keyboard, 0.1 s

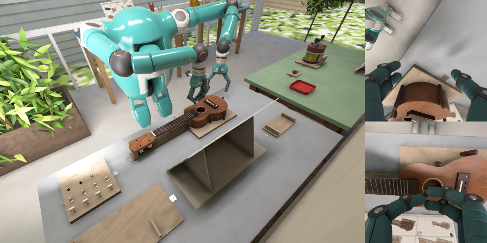R 56 519 710, -1 100 1, 74 0 67, 0, tips 0 -10 129, 12 9 132, -12 4 130. L 191 587 918, -8 96 -27, 95 0 -30, 89, tips 0 54 145, 12 -53 147, -12 -53 147. Base. Camera 646, -2 68 73, 100 3 0

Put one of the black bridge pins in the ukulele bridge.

R> d18 f5 w15 q2 L> x1
